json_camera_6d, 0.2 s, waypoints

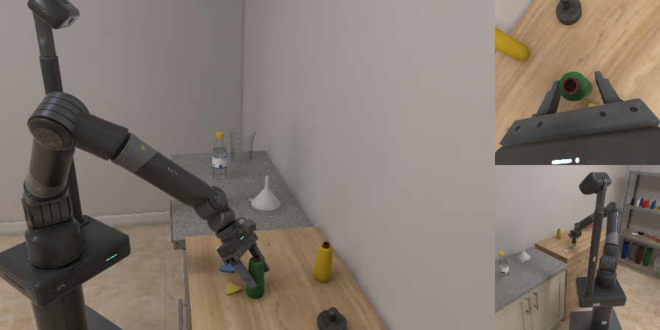R 28 286 1026, 54 84 3, -48 33 -81, 65. Camera 1579, 3 -92 -39
{"arm": {"position": [0.028, 0.286, 1.026], "rotation": [0.692, -0.430, -0.580, -0.475, 0.334, -0.814], "gripper": 0.065}}

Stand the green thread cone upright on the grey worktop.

{"arm": {"position": [0.031, 0.290, 1.026], "rotation": [0.693, -0.428, -0.580, -0.475, 0.334, -0.814], "gripper": 0.061}}
